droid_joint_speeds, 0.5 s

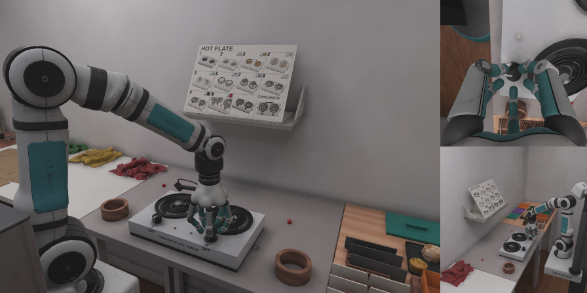R joints 26 -3 128 -1 54 22, 406 -184 103, 0 0 -100, 68 -73 0, 39, tips 0 -27 146, 26 -9 147, 16 22 146, -16 22 146, -26 -8 146. Torso joints 594. Base. Camera -232 -540 609, 84 43 -33, 45 -89 -1

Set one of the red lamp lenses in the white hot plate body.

[0.05, 0.31, -0.49, 0.02, 0.17, -0.11, 0.75, 0.000, 0.000, 0.000, 0.000, 0.000, 0.000, 0.000, 0.000, 0.000, 0.000, 0.000, 0.000, 0.000, 0.000, 0.000, 0.000, 0.000, 0.000, 0.000]
